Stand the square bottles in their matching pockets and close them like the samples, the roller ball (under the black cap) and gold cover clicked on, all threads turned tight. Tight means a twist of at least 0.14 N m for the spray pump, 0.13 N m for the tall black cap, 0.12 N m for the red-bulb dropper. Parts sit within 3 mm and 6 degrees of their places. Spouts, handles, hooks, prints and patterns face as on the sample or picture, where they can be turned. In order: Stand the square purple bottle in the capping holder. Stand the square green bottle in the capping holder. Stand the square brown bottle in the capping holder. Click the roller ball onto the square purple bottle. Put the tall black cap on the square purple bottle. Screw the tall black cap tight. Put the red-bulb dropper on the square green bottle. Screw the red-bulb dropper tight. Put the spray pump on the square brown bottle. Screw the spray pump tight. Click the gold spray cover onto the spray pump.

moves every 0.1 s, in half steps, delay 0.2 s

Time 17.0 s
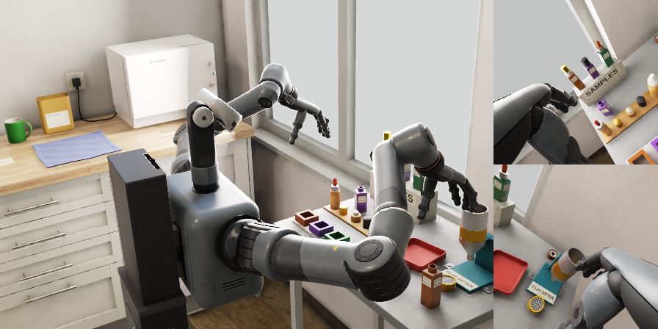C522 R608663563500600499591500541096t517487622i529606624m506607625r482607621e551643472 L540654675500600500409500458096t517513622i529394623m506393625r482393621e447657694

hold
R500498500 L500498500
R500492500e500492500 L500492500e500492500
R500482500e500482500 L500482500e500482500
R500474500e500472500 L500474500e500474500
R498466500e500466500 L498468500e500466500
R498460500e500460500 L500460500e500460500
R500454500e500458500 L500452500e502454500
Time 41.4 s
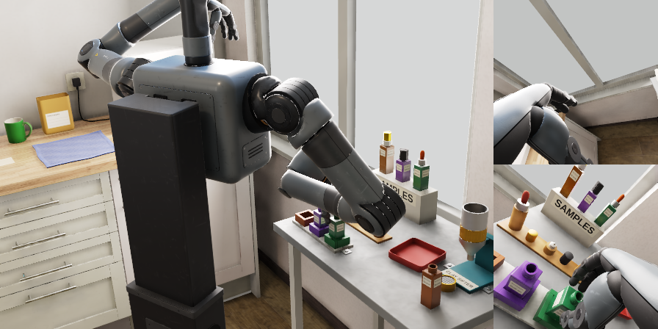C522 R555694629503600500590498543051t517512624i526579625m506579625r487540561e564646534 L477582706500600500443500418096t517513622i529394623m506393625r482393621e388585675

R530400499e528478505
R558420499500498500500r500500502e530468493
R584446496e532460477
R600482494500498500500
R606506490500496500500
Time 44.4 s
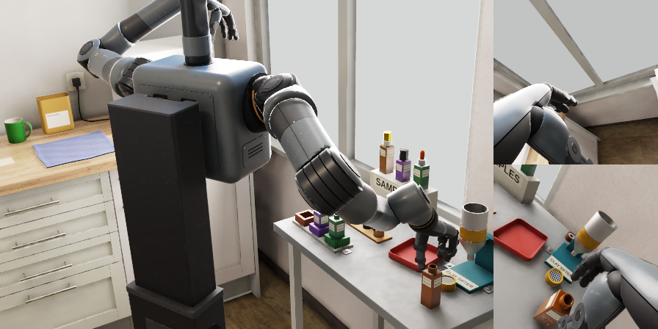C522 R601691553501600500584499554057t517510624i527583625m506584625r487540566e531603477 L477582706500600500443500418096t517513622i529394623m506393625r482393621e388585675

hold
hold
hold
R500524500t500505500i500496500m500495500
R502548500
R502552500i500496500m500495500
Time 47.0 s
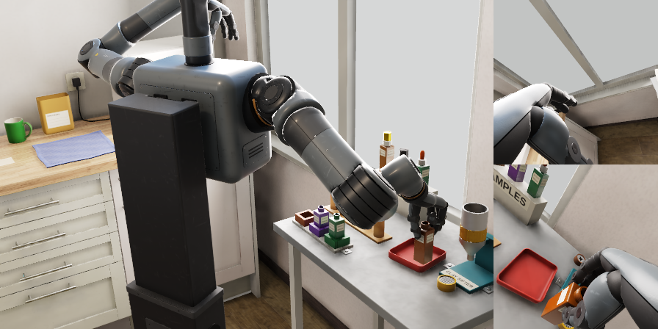C522 R603685585501600500585499552028t516522623i525566625m506567624r487540559e553618491 L477582706500600500443500418096t517513622i529394623m506393625r482393621e388585675

R504470604e559540579
R500468604502502498500r500501499e554540585
R494466602
R484462600
R474460599500500500500
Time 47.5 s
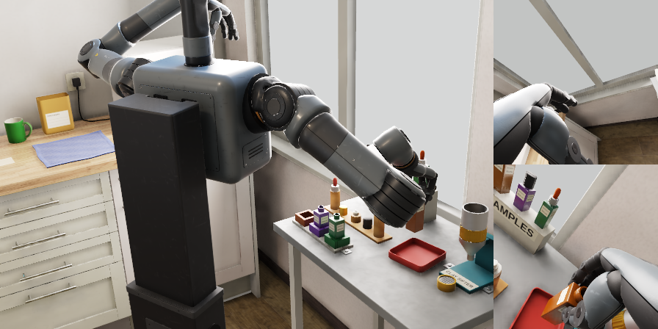C522 R604677616502600500586498551028t516522623i525566625m506567624r487542557e569629513 L477582706500600500443500418096t517513622i529394623m506393625r482393621e388585675

R464460595500502500500
R456458589
R445456579502502500500
R433456571
R423456561e500510584
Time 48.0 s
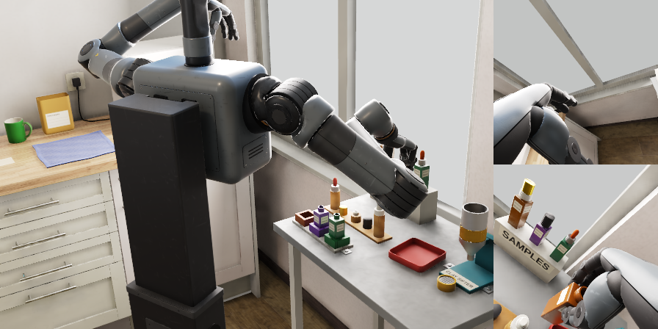C522 R594666641502600500587498550028t516522623i525566625m506567624r487542557e575637539 L477582706500600500443500418096t517513622i529394623m506393625r482393621e388585675

R417456552500502500500e498506580
R411458542
R407460534
R405458528
R406460526500502502500e477502574
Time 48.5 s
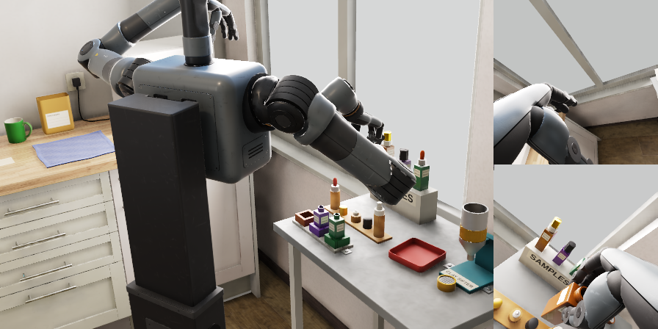C522 R571655654502600500587498549028t516522623i525566625m506567624r487542557e573640561 L477582706500600500443500418096t517513622i529394623m506393625r482393621e388585675

R412466526e513460570
R420472521e557402565
R430492517e557390561
R434530515500502502500t505527492r500501499e517442550
R440564513500502502500e483500532
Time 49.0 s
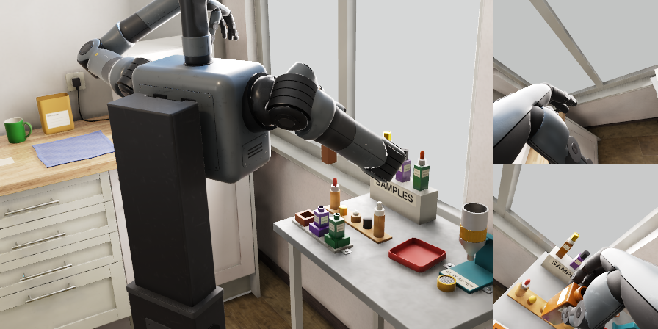C522 R550647661503600501588497548028t516522623i525566625m506567624r487542557e578625580 L477582706500600500443500418096t517513622i529394623m506393625r482393621e388585675

R454588511e474526514
R470600507e478532498
R484604502e482530492
R492602500e484528490
R496598500e484526490
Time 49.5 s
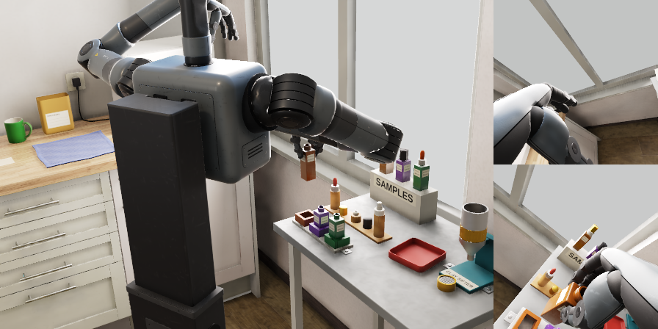C522 R537668664502600501588498547028t518522623i525566625m506567624r486543556e573629583 L477582706500600500443500418096t517513622i529394623m506393625r482393621e388585675

R498584500e486522492
R498562500e488516494
R498538500e492510498
R500516498
hold
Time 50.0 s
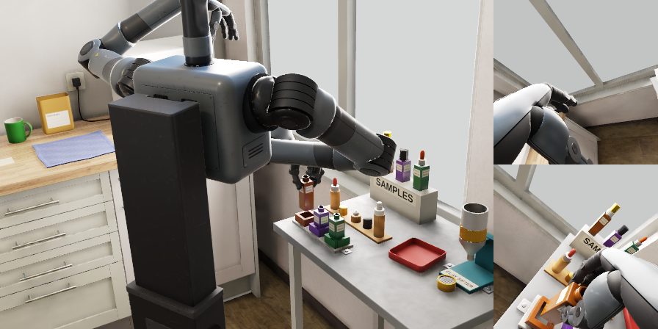C522 R536690664502600501588498547028t518522623i525566625m506567624r486543556e570635582 L477582706500600500443500418096t517513622i529394623m506393625r482393621e388585675

hold
R500498500
R500502502t502527492
R500512504498500500500
R500520504
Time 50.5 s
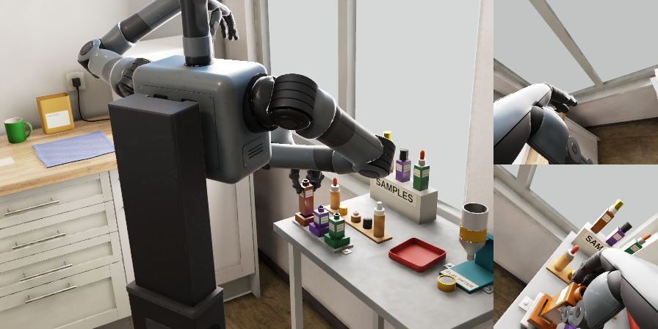C522 R536692664502600501588498547028t518522623i525566625m506567624r486543556e570635581 L477582706500600500443500418096t517513622i529394623m506393625r482393621e388585675

R500524502
R502526500
R500524500
R500520500
R500510498
